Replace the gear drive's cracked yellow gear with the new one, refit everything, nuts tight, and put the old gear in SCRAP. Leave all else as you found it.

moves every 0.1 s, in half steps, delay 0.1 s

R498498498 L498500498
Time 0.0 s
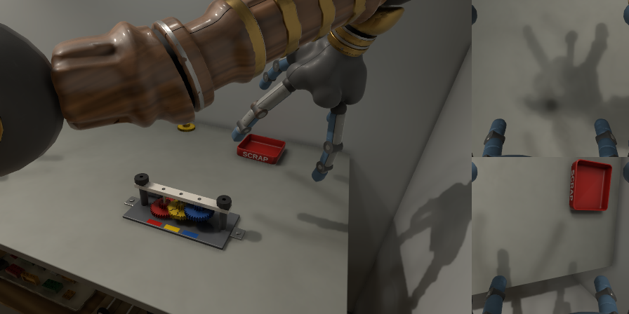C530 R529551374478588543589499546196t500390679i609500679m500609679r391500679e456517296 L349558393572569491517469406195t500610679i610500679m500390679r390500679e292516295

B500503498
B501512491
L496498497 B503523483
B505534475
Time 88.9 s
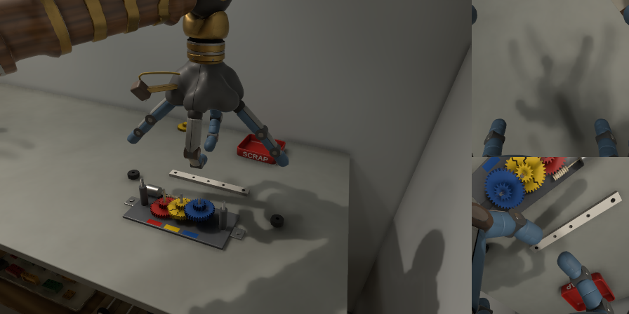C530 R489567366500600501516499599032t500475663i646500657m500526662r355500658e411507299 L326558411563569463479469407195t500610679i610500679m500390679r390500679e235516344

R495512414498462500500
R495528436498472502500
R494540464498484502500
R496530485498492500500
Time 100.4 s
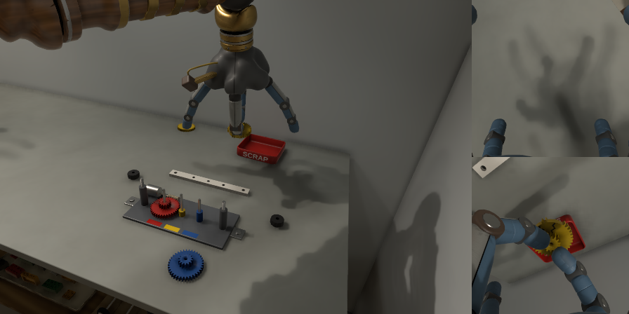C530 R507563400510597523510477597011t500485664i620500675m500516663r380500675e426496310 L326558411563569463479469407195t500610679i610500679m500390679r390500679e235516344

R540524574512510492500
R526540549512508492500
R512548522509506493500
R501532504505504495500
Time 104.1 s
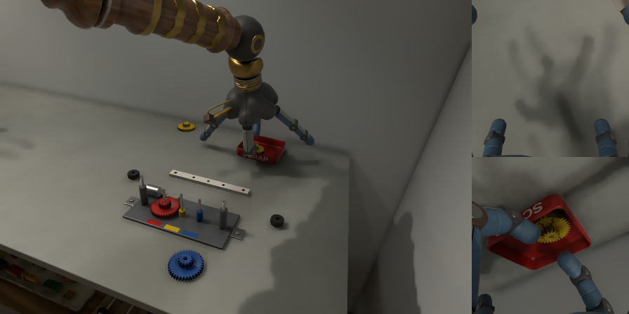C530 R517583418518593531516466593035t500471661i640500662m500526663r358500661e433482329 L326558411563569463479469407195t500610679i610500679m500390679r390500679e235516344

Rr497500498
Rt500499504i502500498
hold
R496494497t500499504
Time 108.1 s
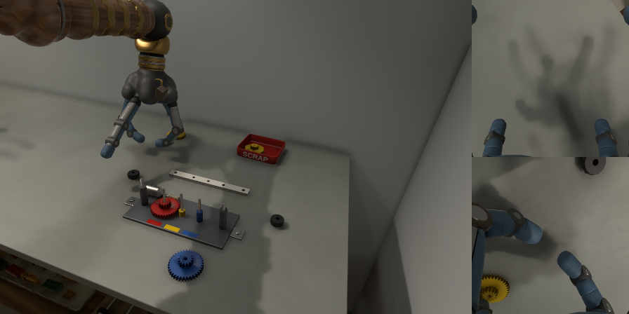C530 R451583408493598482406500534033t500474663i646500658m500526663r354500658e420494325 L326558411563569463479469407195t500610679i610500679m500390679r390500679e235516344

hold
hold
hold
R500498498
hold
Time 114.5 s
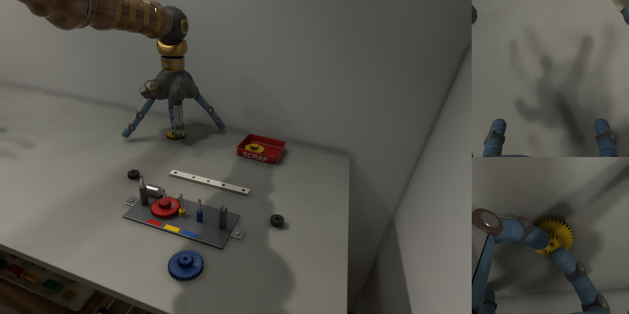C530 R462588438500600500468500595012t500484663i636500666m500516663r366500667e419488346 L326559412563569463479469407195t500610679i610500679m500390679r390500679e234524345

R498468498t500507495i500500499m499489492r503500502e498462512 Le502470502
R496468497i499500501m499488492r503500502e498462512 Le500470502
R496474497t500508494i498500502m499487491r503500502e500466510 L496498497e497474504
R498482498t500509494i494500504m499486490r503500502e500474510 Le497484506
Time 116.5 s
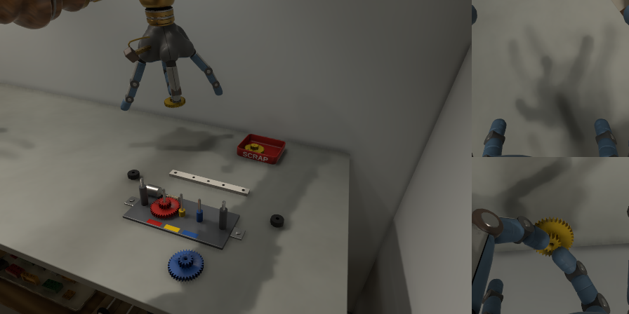C530 R464559426511598515467489594012t500485663i624500674m501516663r383500677e415499320 L326558412563569463479469407195t500610679i610500679m500390679r390500679e236516343

R518496398515502484500
R518500398511502486500
R519502400506502487500i505500497r501500500
R521502400500502490500
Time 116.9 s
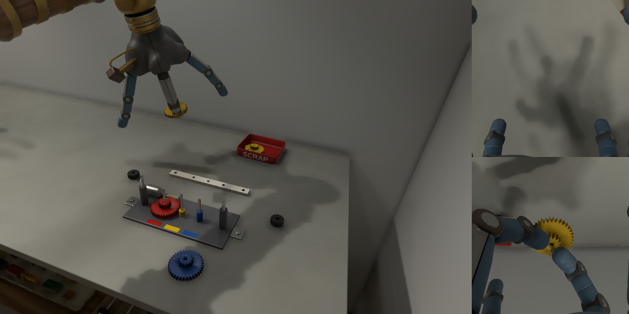C530 R469557405522594527467481592012t500485663i624500674m501516663r383500677e398512300 L326558411563569463479469407195t500610679i610500679m500390679r390500679e235516344

R522502398495502495500
R522502398490502500500
R522500398487502504500
R523500401484502507500
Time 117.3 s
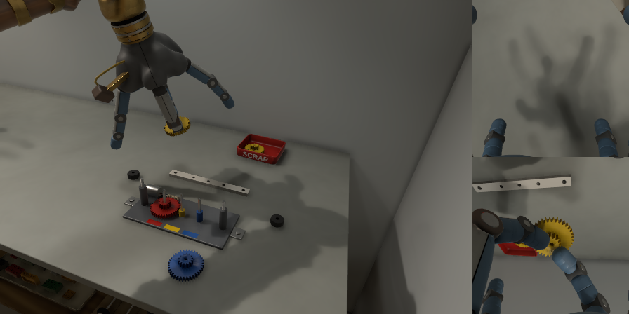C530 R473558383526593525467484593012t500485663i627500672m501516663r384500677e385517292 L326559411563569463479469407195t500610679i610500679m500390679r390500679e235516344

R523504403481502513500
R523516404478502519500
R521532412478502523500
R517548438479502527500e560486496
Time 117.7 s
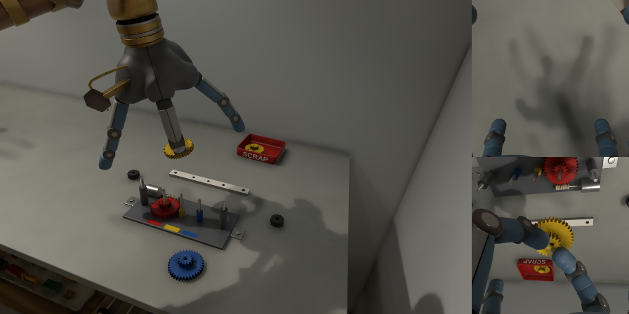C530 R478559361517598513469493595012t500485663i628500672m501516663r384500677e386516290 L326558411563569463479469407195t500610679i610500679m500390679r390500679e235516344

R510556465481500527500
R505544483487500516500
R501526496495500505500
R496512499
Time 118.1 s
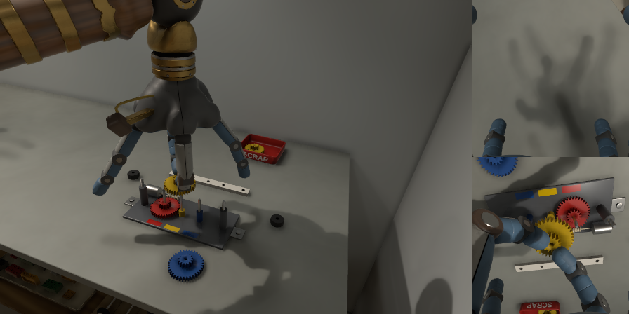C530 R480571352500600500470500595012t500485663i628500672m501516663r384500677e396514290 L326559411563569463480469407195t500610679i610500679m500390679r390500679e235516344

hold
hold
hold
Rm498480484
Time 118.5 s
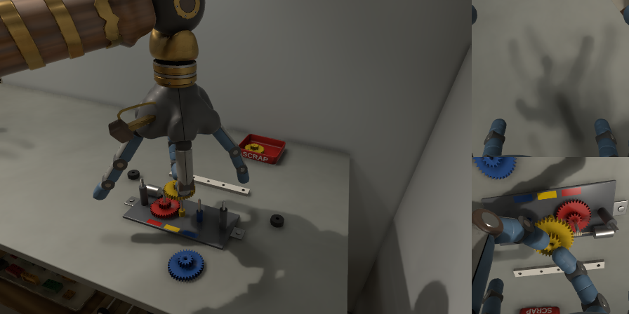C530 R480572352500600500470500595012t500485663i628500672m501516663r384500677e397514290 L326558411563569463479469407195t500610679i610500679m500390679r390500679e235516344

hold
hold
R498498502
hold
hold
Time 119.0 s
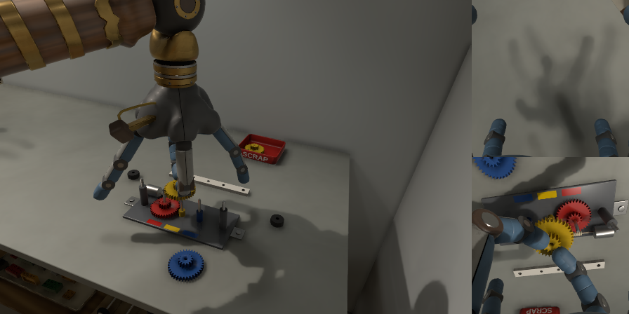C530 R480572352500600500470500595012t500485663i628500672m501516663r384500677e397514290 L326559411563569463479469407195t500610679i610500679m500390679r390500679e235516344

hold
R498502498
R501506496
R501508496
R498506498
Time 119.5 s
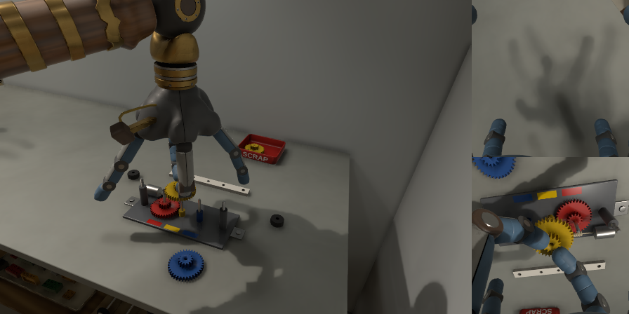C530 R480573352500600500470500595012t500485663i628500672m501516663r384500677e397514290 L326559411563569463479469407195t500610679i610500679m500390679r390500679e235516344

R498506500
R498506500
hold
hold
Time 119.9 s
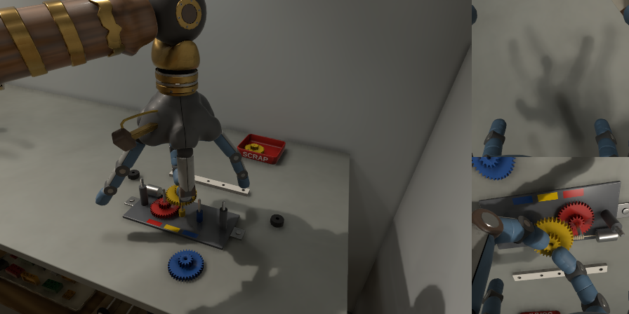C530 R480576352500600500470500595012t500485663i628500672m501516663r384500677e397514290 L326559411563569463479469407195t500610679i610500679m500390679r390500679e235516344

hold
R498510498
R498524498
R498528498
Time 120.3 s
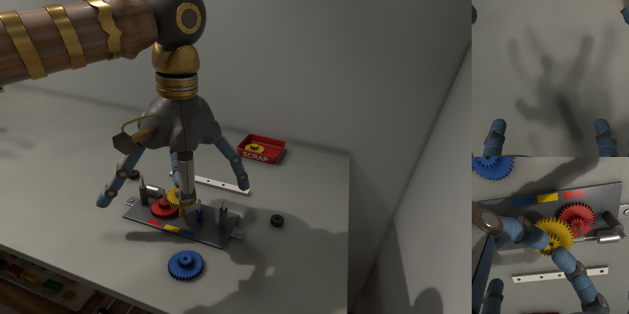C530 R480577352500600500470500595012t500485663i628500672m501516663r384500677e396514290 L326558411563569463479469407195t500610679i610500679m500390679r390500679e235516344

R498526498
R498520498
R498514498
R498506498
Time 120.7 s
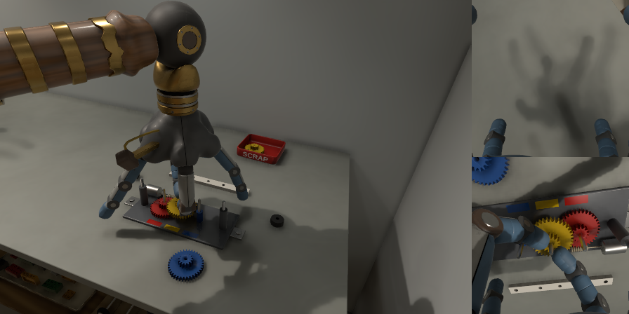C530 R480583352500600500470500595012t500485663i628500672m501516663r384500677e396514290 L326559411563569463479469407195t500610679i610500679m500390679r390500679e235516344

hold
R498500498
hold
Rt500509493m498485489
Rt500503498m499495497
R498498498t500499500i501500500m500501500
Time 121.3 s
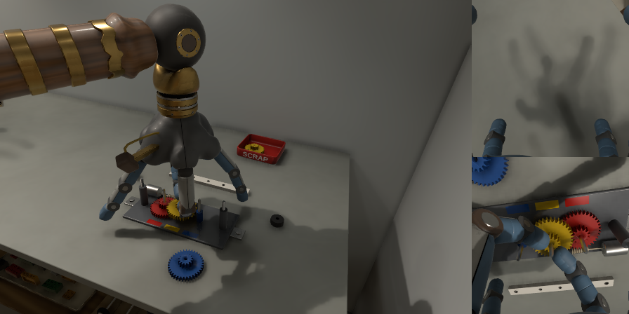C530 R480583352500600500470500595012t500485663i628500672m501516663r384500677e396514290 L326559411563569463479469407195t500610679i610500679m500390679r390500679e235516344

Rt500498500
Rt500497500m500502500
Rt500497500i500500501m500503500
Rt500494500i502500499m500507500r494500497
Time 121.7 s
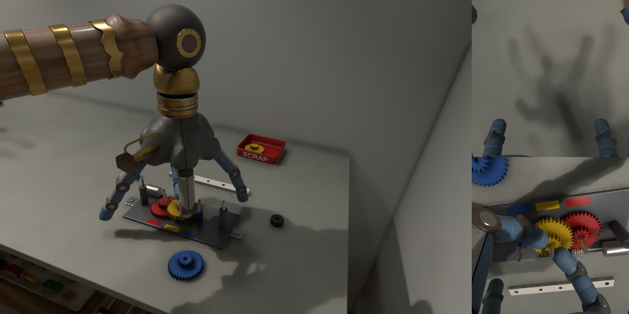C530 R480583352500600500470500595015t500482663i628500672m501517663r384500677e396514290 L326559411563569463479469407195t500610679i610500679m500390679r390500679e235516344

Rt500492500i510500493m500509500r484500491
R498492500i508500494m500507500r483500491
R498466500i514500489r484500490
R499440496i510500492r486500491
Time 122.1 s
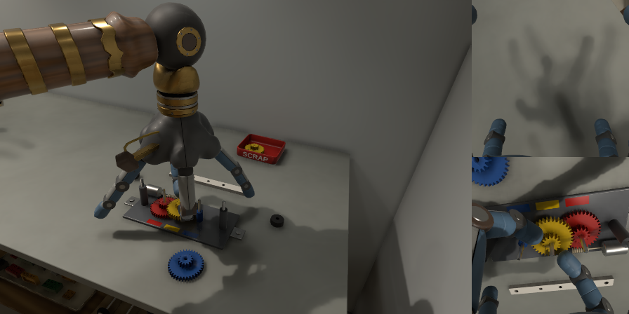C530 R480582352500600500470500595031t500475663i635500667m501525663r369500669e396514290 L326559411563569463479469407195t500610679i610500679m500390679r390500679e235516344

R505428472i509500493m499500500r488500490
R510432445r491500493
R514456421
R518486406r495500496
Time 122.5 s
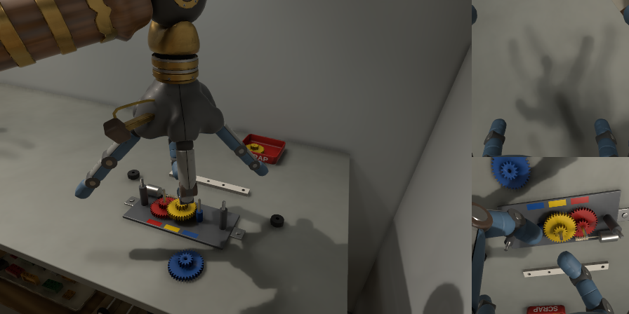C530 R482568344500600500470500595032t500474663i645500659m500526663r358500661e395514289 L326559411563569463479469407195t500610679i610500679m500390679r390500679e235516344

R520520408i501500499
R513546423r499500499
R509558451r499500499
R502558478r498500498
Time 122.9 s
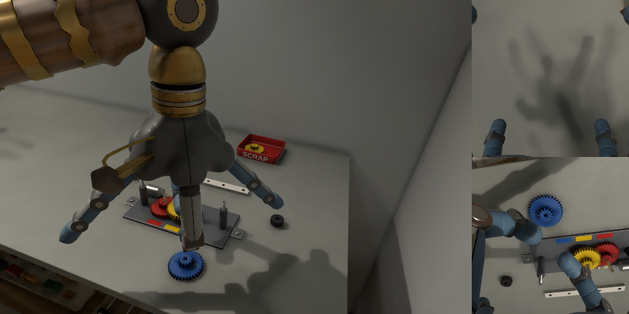C530 R486574326500600501470499595032t500474663i646500658m500526663r356500659e391516285 L326558411563569463479469407195t500610679i610500679m500390679r390500679e235516344

R497536493
hold
hold
hold
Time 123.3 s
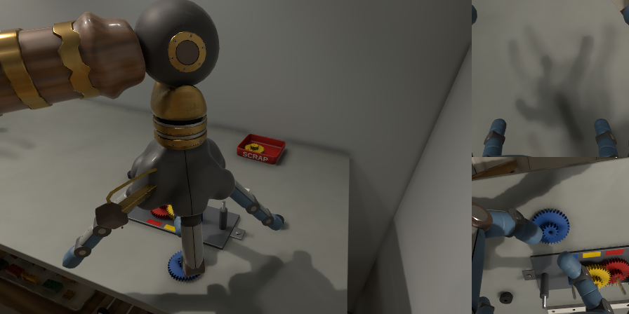C530 R486581324500600500470500595032t500474663i646500658m500526663r356500659e389516285 L326559411563569463479469407195t500610679i610500679m500390679r390500679e235516344

hold
R500512500
R500528500
R498532500
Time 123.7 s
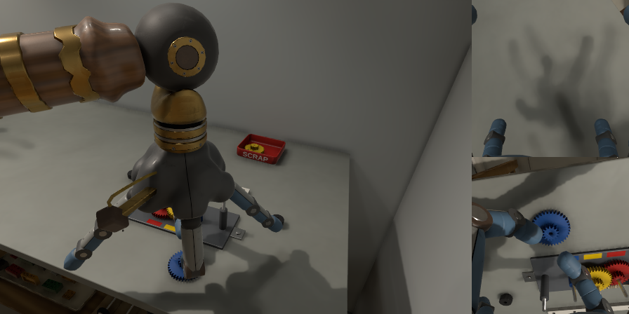C530 R486583324500600500470500595032t500474663i646500658m500526663r356500659e389516285 L326558411563569463479469407195t500610679i610500679m500390679r390500679e235516344

R498528500
R498516500
hold
hold
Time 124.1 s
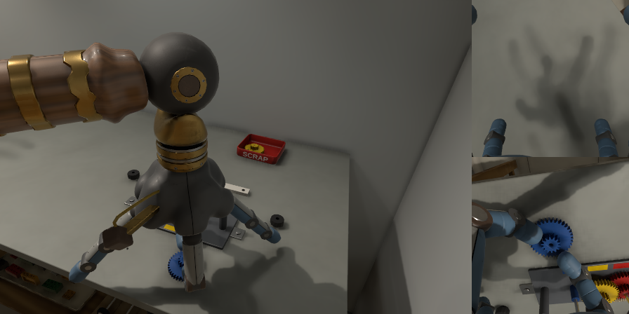C530 R486588325500600500470500595032t500474663i646500658m500526663r356500659e390516285 L326558411563569463479469407195t500610679i610500679m500390679r390500679e235516344

Rt500503500m500497500r498500498
Rt500505500m500495500
Rm500495500
Rt500505500m500495500
Rt500505500m500495500
Rt500505500m500495500
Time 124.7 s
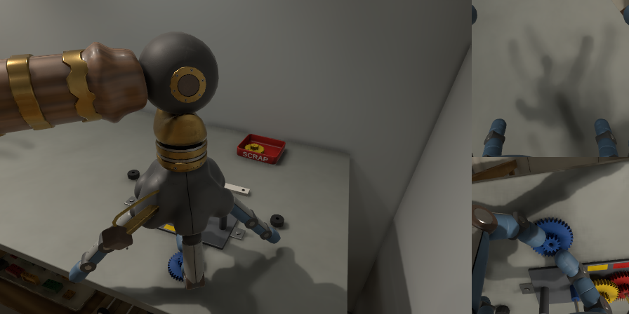C530 R486588325500600500470500595022t500479663i646500658m500521663r356500660e389516285 L326559411563569463479469407195t500610679i610500679m500390679r390500679e235516344

Rt500505500m500495500
Rt500505500m500494500
Rt500502498m500496497r498500498
Rt500502497i496500503m500494495r500501500
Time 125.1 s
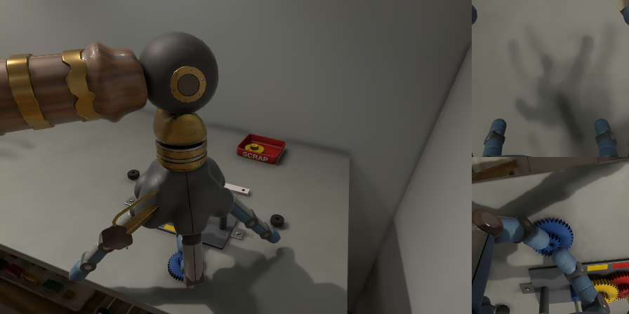C530 R486588325500600500470500595013t500484663i646500658m500517664r356500660e389516285 L326558411563569463479469407195t500610679i610500679m500390679r390500679e235516344

Ri494500505r501500501
Rt500505497i494500505m500493496r501500501
Rt500506497i495500504r501500501
Rt500507497i494500505m501492496r502500502
